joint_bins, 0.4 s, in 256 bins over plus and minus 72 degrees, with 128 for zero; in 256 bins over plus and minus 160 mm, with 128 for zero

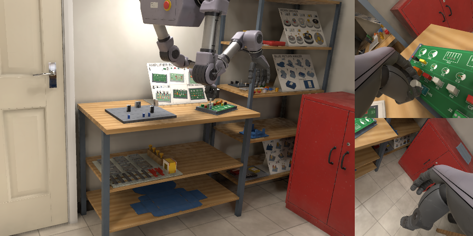R joints -15 3 140 0 -100 0, 314 -287 283, -21 -5 -98, 98 0 -21, 60, tips 15 9 125, 24 84 126, 5 84 125, -14 85 122, -36 84 110. L joints 22 -2 55 21 -42 -37, 589 204 66, 6 -1 -100, -90 43 -6, 10, tips 15 -35 124, 22 -59 125, 5 -60 125, -12 -43 56, -28 -40 51. Torso joints 659. Base. Camera -1199 -1228 564, 69 67 -27, 71 -71 6

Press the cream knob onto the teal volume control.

128 128 128 128 128 128 160 128 128 128 128 128 128 128 128 128 128 128 128 128 128 128 128 128 131 127 126 129 0 128 128 128 128 128 128 128 128 128 128 128 128 128 128 128 128 128 128 128
